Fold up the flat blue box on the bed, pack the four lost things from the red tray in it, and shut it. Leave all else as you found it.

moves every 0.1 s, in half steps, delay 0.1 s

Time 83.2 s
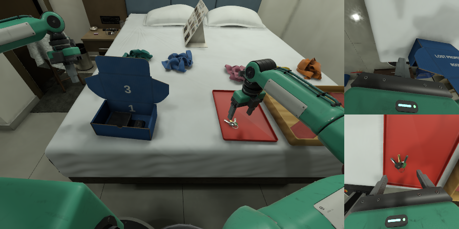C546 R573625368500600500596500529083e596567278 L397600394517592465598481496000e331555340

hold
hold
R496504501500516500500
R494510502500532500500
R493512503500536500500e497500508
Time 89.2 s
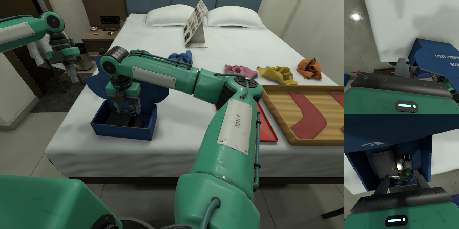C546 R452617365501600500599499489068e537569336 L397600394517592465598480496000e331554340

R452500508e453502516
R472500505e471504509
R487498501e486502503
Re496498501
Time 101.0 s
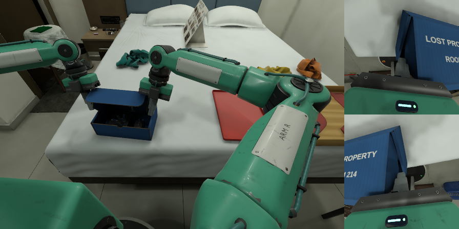C546 R480615356477596483597520485000e571560316 L421614364518596478598480493000e327561338

R521518488533500496500 L491524493530502506500
R539484485518500495500 L485502499512502519500
R532438473521502488500 L484492502503502525500e527470515
R506402459532504477500 L481492501502502527500
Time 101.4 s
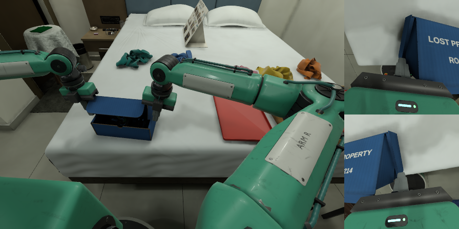C546 R486612353483599504598517488000e578555308 L419616364507599492599492489000e327557338

R465400460536504476500 L478492500502502527500
R428422468533502479500e430428557 L481492501503502525500
R398456481525502482500e395440583 L487496501
R384486493516502487500e376458589 L494500500500500506500
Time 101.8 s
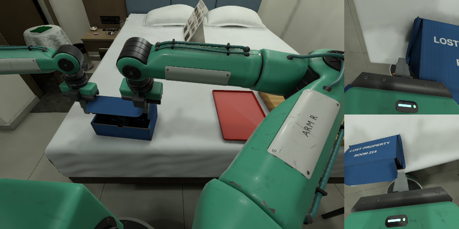C546 R473595346500596528599503489000e564540319 L415615364492599494599508488000e332553340

R402508497510500494500
R437520497507500495500
R471524496
R491526499
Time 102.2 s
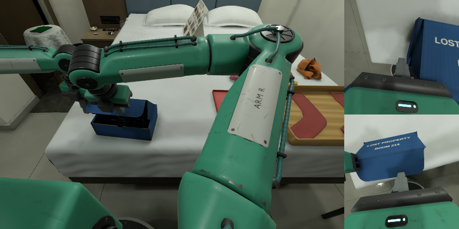C546 R457599346505594533599499488000e546538330 L415615364491599494599508488000e332552340

R502538506501500502500 L498504494
R504550509 L497506493501500504500
R504550516 L495508491503500507500
R503544520 L494508490503500507500
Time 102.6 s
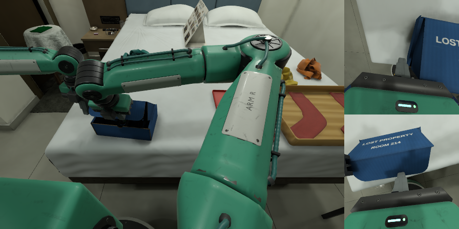C546 R458609348504594534599500488000e547545331 L414616363488599496599511488000e332553340

R503536520 L493510488501500508500
R503530518 L493510488503500507500
R502518510 L497506493
L499502496
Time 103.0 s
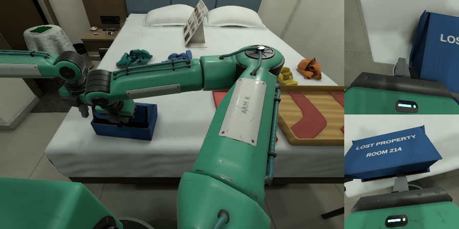C546 R458615352504594534599500488000e547549332 L413618361484599498598515488000e333553341

hold
hold
R501506497 L495508493502500506500
R500514494e496502501 L493514488504500511500
R500518494 L490516487505502513500
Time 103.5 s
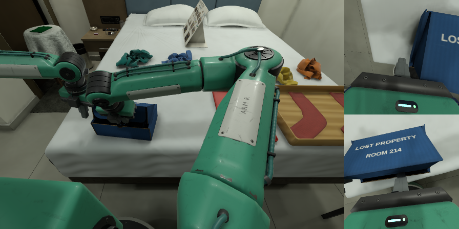C546 R458617351504594533599500488000e547549332 L412619360482598498598518488000e334553341

R500512489500500500510 L489516487506502515500
R506486459498500501508 L487518488506500517500
R513458435496500500517 L487522488506500521500
R536452443487500501500 L489522487506500521500
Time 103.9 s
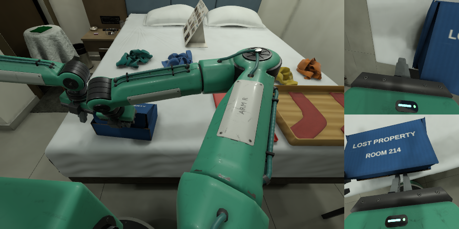C546 R459616345504594533599500488006e548548331 L410623358471596503595529489000e338553343

R560458462482500503536 L487524490508500521500
R573462472480500503500e577486444 L491524493508500521500
R573462474477500502522e576484441 L492526495507500519500
R570462477477500502500 L492528497504500511500
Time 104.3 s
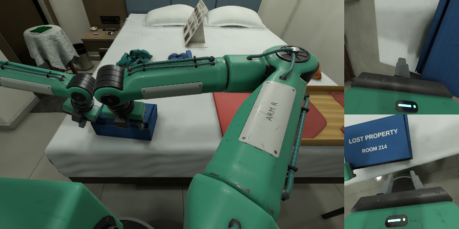C546 R472607337502598520599500488059e564544320 L408628356457590508589544491000e344554345

R570462477479500502521 L493528498504500505500
R570462475478500500500 L496524500
R564464477479500502500 L495516498
R539478485487500501500
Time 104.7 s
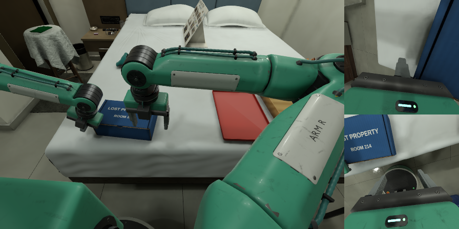C546 R487599332500600503599500488090e578544306 L407633356454588510588547492000e344557346

hold
hold
hold
hold
